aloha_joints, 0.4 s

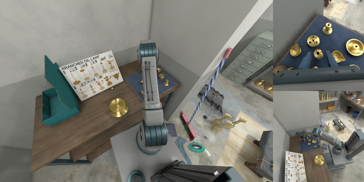R joints 20 52 -6 68 -28 75 -59, 562 -344 107, -40 -40 -83, -71 71 0, 46. Torso joints 494. Base. Head -25 52. Camera -8 118 678, 56 -26 -79, -42 -91 0
[0.350, 0.899, -0.106, 1.192, -0.490, 1.317, -1.024, 0.42, 0.494, 0.000, 0.000, 0.000, -0.434, 0.907]

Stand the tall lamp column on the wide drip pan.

[0.364, 0.911, -0.112, 1.225, -0.496, 1.266, -1.016, 0.42, 0.494, 0.000, 0.000, 0.000, -0.434, 0.907]
